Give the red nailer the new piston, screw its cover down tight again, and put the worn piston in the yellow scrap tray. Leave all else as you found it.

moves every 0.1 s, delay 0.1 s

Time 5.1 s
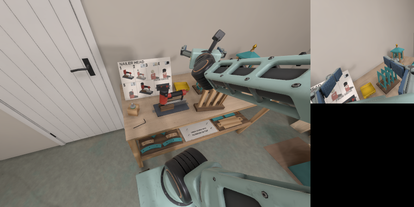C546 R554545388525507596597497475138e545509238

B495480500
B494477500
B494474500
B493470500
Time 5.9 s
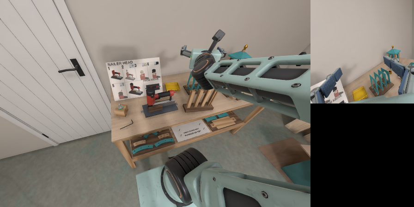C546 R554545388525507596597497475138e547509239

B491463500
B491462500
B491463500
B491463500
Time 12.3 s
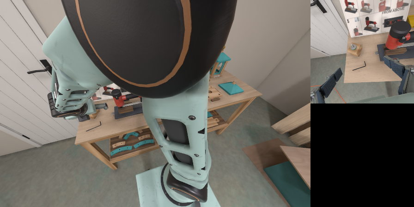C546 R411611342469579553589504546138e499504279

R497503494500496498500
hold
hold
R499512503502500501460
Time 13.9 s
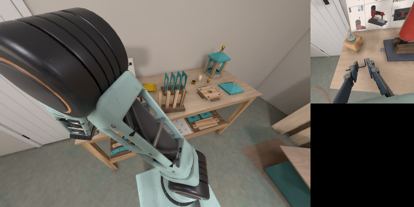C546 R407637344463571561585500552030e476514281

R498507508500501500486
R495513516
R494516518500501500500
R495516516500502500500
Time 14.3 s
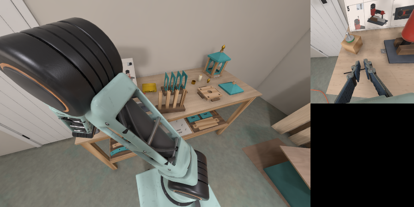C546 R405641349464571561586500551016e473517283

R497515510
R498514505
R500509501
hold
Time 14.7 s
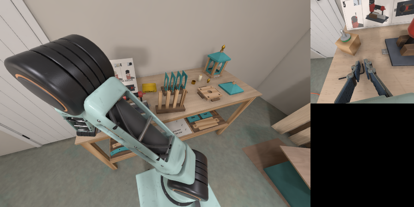C546 R404647353465571562587500549016e468522287

hold
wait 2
R500501500
R500502500
R500503500
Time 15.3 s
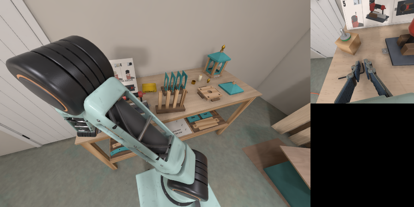C546 R404648353465571561587500550016e467522288

R500502500
R500502500
R500500500
hold
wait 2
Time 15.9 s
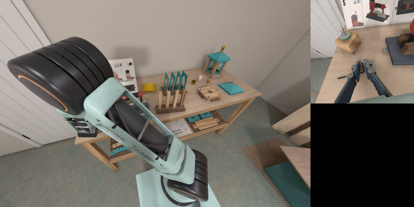C546 R404648353465571561587500550016e467523288

hold
hold
R500503501500500500484
R500505501
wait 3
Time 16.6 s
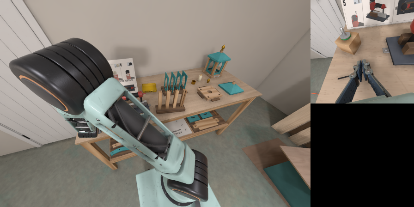C546 R404649353464570562587500550003e466523289

hold
hold
R502495501498504499500
R503486500496508499500
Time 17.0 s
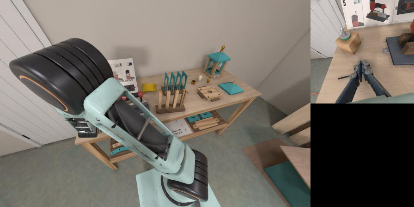C546 R404649353464570562587500550003e466523289

R503484498494513500500e508492493
R506490497493518500500e509495507
R508493497492521500500e507498513
R512494495491526499500
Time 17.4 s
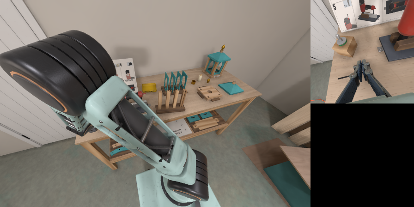C546 R406643352477576561595503532003e470520287

R514496493491529499500
R516499491492531498500
R517499491494532497500
R516499491496532497500
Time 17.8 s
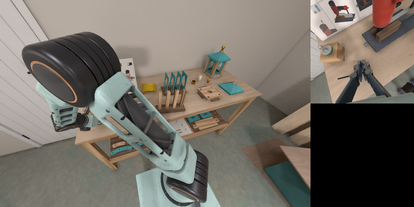C546 R412641350503583555599503490003e469522291

R516501492499531497500
R517501493501532496500
R516500493502531495500
R516500492503531494500
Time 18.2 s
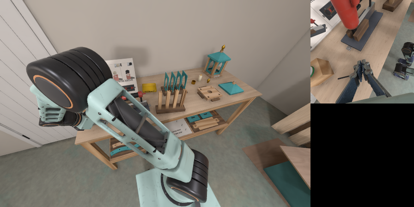C546 R419641346532584544583498444003e463528293

R516500492505531493500
R516500492507530492500
R515501493508527491500
R511508495506519493500
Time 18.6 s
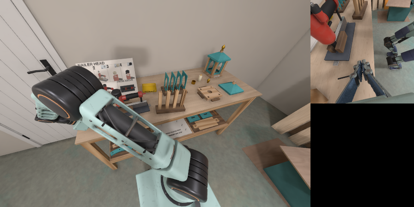C546 R426641342557577529548497412003e454538295

R506513497504511496500
R502509499
R500502500500501500500
hold
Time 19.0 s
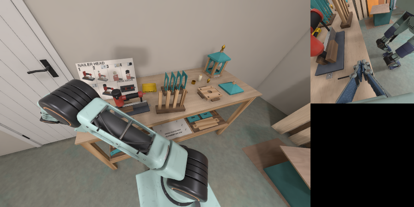C546 R429645340568570521530500405003e449546297

hold
hold
R503502492
R505503484
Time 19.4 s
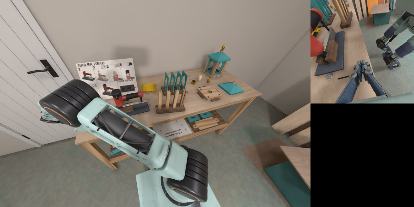C546 R429645340568571521529500404003e449547297

R506503481
R506503481500499500500
R505504483
R504505485
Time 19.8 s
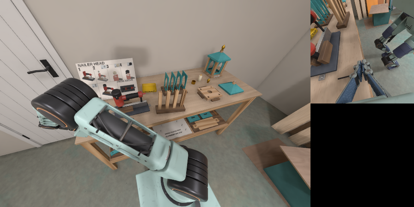C546 R432646333567571521530500405003e450543293

R503506492
R501506496
hold
R500501500
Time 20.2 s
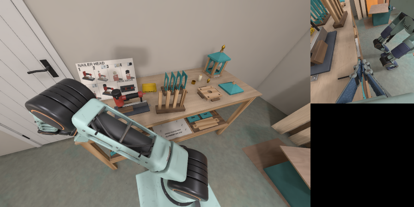C546 R433649329567571522531500405003e450543292

hold
hold
hold
R500500500500500500524
hold
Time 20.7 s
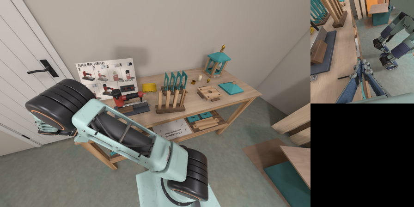C546 R433649329567571522531500405004e450543292

hold
hold
hold
hold
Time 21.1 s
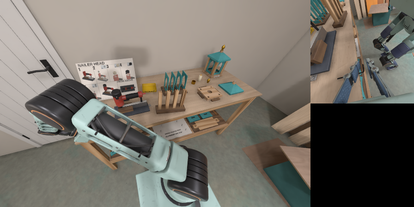C546 R433649328567571521531500405029e450543292

hold
hold
R500496501
R500487500
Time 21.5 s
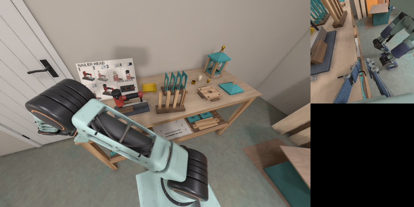C546 R433649329567571521531500405029e450543292

R500485500495495502500
R500490499485485505500
R499495500478477508500
R498497500476473510500
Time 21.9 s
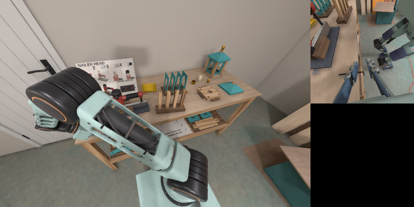C546 R433644329560577520545488412030e455537293

R498498499477472510500
R497499498478471511500
R496499499480469512500
R497499499482468512500
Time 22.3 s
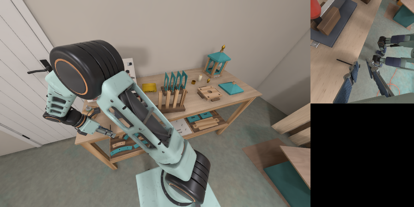C546 R432643328539591513581473447030e469525299

R497500499485467512500
R496500499487466514500
R496499499489467514500e530487507
R497499499491466515500e530489508
